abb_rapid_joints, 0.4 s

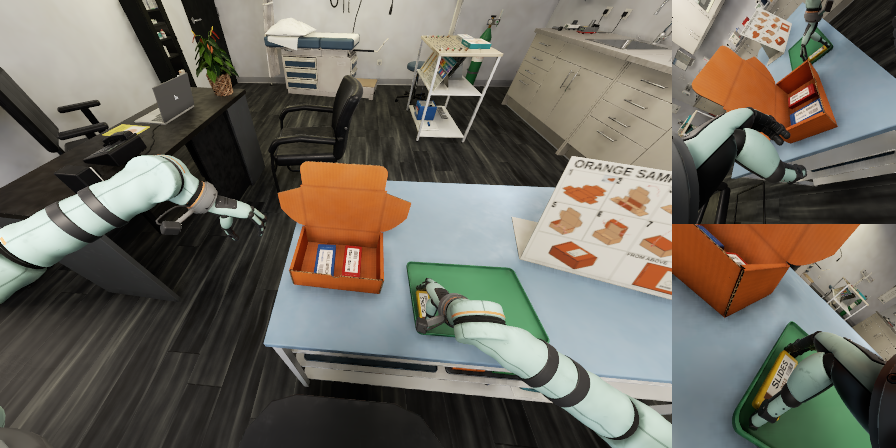R joints 17 48 -37 131 40 -93 92, 395 -189 16, 1 11 -99, 100 -6 1, 81, tips 13 -13 102, 18 89 104, 3 90 104. L joints 46 73 -33 108 120 -75 -9, 474 248 169, 0 0 -100, -39 92 0, 42, tips 13 -12 105, 18 -66 105, 4 -67 105. Torso joints 233. Base. Head 4 40. Camera 149 7 577, 67 6 -74, 8 -100 -1
T_ROB_R: MoveAbsJ [16.7,48.3,-37.1,131.0,40.3,-92.6,92.1], vmax, fine, tool0;
T_ROB_R: g_MoveTo 80.6;
T_ROB_R: Set_thumb [12.8,-12.8,102.5];
T_ROB_R: Set_index [17.8,89.0,104.2];
T_ROB_R: Set_middle [3.4,90.3,104.3];
T_ROB_L: MoveAbsJ [46.2,73.1,-33.0,107.6,119.9,-75.5,-9.2], vmax, fine, tool0;
T_ROB_L: g_MoveTo 41.6;
T_ROB_L: Set_thumb [12.6,-12.2,104.8];
T_ROB_L: Set_index [18.2,-66.4,105.5];
T_ROB_L: Set_middle [3.5,-66.6,105.2];
Set_torso [233.1];
Set_base [0.0,0.0,0.0];
Set_head [4.5,39.6];

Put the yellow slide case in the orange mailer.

T_ROB_R: MoveAbsJ [17.1,48.4,-36.5,131.9,42.2,-94.4,92.6], vmax, fine, tool0;
T_ROB_R: g_MoveTo 68.4;
T_ROB_R: Set_thumb [13.2,13.2,107.2];
T_ROB_R: Set_index [17.0,70.4,107.6];
T_ROB_R: Set_middle [3.4,79.2,105.8];
T_ROB_L: g_MoveTo 41.8;
T_ROB_L: Set_thumb [12.6,-12.0,104.5];
T_ROB_L: Set_index [18.1,-66.4,105.5];
T_ROB_L: Set_middle [3.5,-66.6,105.1];
Set_head [4.4,39.6];
